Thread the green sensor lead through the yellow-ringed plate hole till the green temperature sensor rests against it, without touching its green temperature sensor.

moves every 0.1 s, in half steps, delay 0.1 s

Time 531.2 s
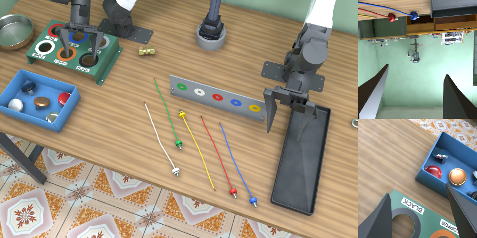C559 R425699422491562422409462481075 L564700353460533415585479452075

hold
L484500507506498500500
L459502520514496499500
L428504534524496497500
L407504545532494498460
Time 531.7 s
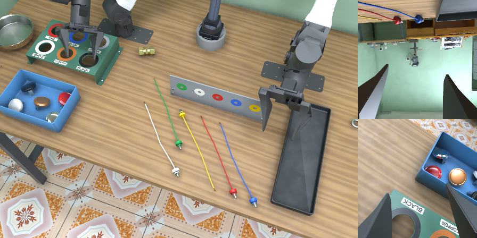C559 R425699422491562422409462481075 L560700356461538416585481452075

L391502552536492498460
L385498553538490498469
L381500557538490498500
L380504561538490496500
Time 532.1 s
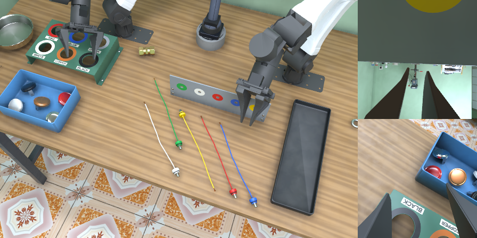C559 R425699422491562422409462481075 L537700366466560427588493453023

L380510563540490496500
L380510563540492496500
L382510563540492498500
L384508565540492498500
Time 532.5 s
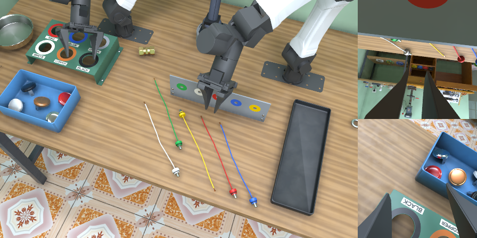C559 R425699422491562422409462481075 L515702378471577443590503457023

L384508563540492496500
L384508563540492496500
L386508564540492496500
L390508566542492496500
